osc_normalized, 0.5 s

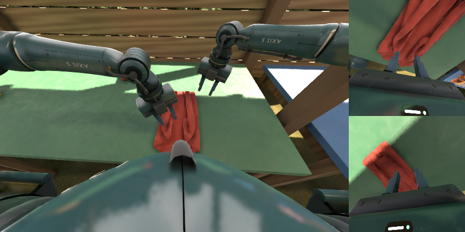R 514 -112 107, 0 13 -99, -40 -91 -12, 39. L 356 39 99, 2 -31 -95, 41 -87 29, 38. Base. Head 3 52. Camera 105 3 434, 62 3 -78, 5 -100 0

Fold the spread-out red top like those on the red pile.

[-0.275, -0.081, 0.012, 0.106, 0.068, -0.372, 0.29, -0.026, 0.145, 0.019, -0.009, 0.119, 0.356, 0.30, 0.000, 0.000, 0.000, 0.000, 0.000]
